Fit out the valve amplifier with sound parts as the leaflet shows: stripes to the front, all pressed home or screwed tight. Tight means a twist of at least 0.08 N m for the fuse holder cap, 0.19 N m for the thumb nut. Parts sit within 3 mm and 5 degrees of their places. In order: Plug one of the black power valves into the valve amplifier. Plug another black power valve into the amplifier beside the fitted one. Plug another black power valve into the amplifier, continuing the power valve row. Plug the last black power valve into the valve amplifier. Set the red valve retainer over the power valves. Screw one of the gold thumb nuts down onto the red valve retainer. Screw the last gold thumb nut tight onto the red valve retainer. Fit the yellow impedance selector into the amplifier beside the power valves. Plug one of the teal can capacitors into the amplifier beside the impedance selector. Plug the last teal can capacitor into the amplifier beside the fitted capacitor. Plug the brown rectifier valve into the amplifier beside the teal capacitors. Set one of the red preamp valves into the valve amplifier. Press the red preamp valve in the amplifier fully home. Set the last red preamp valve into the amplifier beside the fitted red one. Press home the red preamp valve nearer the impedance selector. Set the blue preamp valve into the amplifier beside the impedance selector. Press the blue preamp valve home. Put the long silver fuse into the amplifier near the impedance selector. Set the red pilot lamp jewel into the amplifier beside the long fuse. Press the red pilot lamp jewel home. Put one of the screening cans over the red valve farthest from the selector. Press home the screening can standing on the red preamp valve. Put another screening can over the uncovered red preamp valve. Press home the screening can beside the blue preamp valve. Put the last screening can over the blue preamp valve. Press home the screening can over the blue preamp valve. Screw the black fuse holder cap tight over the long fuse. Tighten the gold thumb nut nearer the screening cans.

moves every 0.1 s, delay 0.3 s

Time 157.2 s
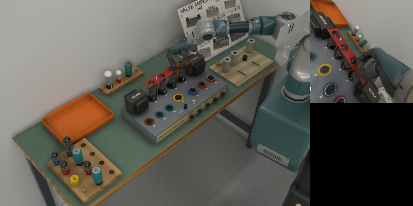C544 R522748569499600502406498534015t514532623i526560624m508562624r490540562l479540555e628700568

R500499500t509540479i497482492m499481491l500500498
Rt507537481i495484493m497483492r500501498l500500498
R499499500501501500500t507533485i496486494m501485493l500501498
R499499500500508500500t507532486i496486495m501486494r499501499
R500499500500516500500r499501499
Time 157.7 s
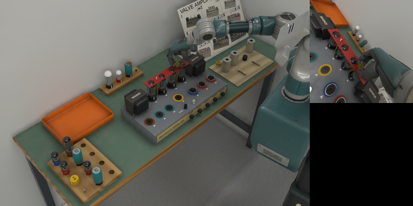C544 R522748569499600502406498533015t514532623i525561624m504562624r490540558l479541552e628700568

R500499500501520500500t507531486i497486495e493495501
R500499500501520500500i497487495r500501499
R500499500500520500500t511531487r500502499
R500499501500520500500t513531486m500483492
R501499501501516500500
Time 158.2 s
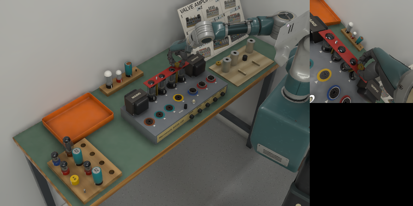C544 R522748569499600502415498553015t510531623i524560624m506564625r490542557l478542551e626699568

R501499501501511500500t515533485
R502499502500508500500t509535483i497488495m498479490
R502499502500508500500t509539480i497486494m498477488
R502499502501508499500m498476488
R504499502501508499500t497529484i497485494m499477490
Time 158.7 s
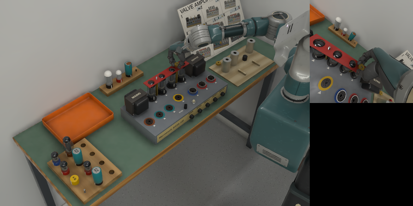C544 R521748568499600502431498572015t515532623i524558624m507565625r490543556l478542551e621699568

R505498499500508500500t494519490i497485494m496482492
R506498499500508499500t493515493i498488495m495485494
R506499499500507499500t492510496i499490496m495487495
R502499498500498500500t491499501i500495499m496491497r500500499
Rt491497502i500496499m497492497
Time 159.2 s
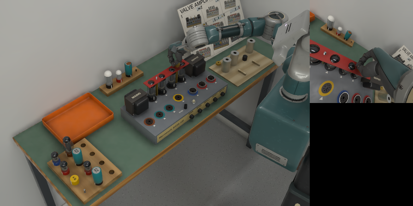C544 R520748569499600502441497581000t527552617i522555623m510560624r490543556l478542551e618699568

Rt491499501i500494498m498490496
R503500498m499490496
hold
hold
R504494498t491495502i499494498m499492497
R504488498t490492504i499496499m499494498
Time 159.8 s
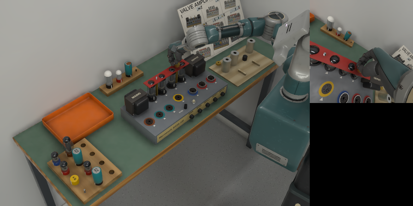C544 R520748569498600502440497580000t526551618i524558625m507560625r490543555l478542551e617699568

R503484498t490491504i500497499m499494498r500500501
R502486498t492491504i500498500m500496499l500500501
R500491499t497489503i501504501m500503501r500497509l501498508
hold
R499499499
Ri500501500r500499503l500499502
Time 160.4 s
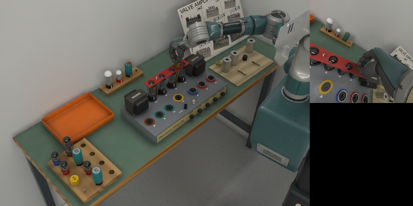C544 R521743569499600502441498580000t516542622i523555624m506556624r490543556l478542551e618698568

Rm500501500r500500502l500500501
Rl500500501
Rt500494500i500506500m500506500l500500501
R500499499t500489500i500511500m500511500
R500498499
hold
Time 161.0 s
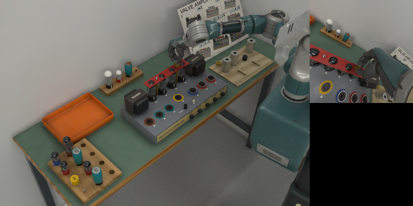C544 R521742569499600502440498580012t515533624i524560625m506560625r490540566l479539559e617697568

hold
hold
hold
hold
hold
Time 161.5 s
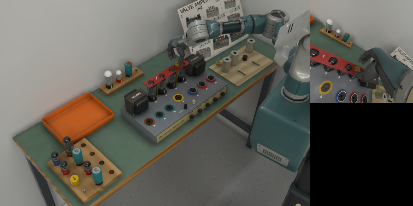C544 R521742569499600502440498580033t515523624i524571625m506571625r490540566l479539560e617697568

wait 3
R501500498500493500500
R501500498500487500500
R502499499500485500500
R501499499500484500500
R501499499500484500500
R501499499500484500500
R501499498500484501500
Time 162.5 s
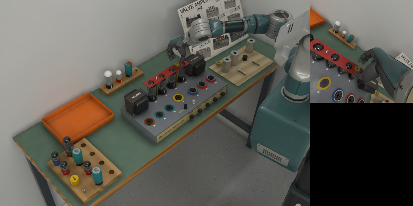C544 R521742569499600502427498568034t515522624i524571625m506571625r490540566l479539560e621698568

R502500499500485501500
R502500499500485500500
R501500499500486500500
R500505498500491500500e504500500
R500511498
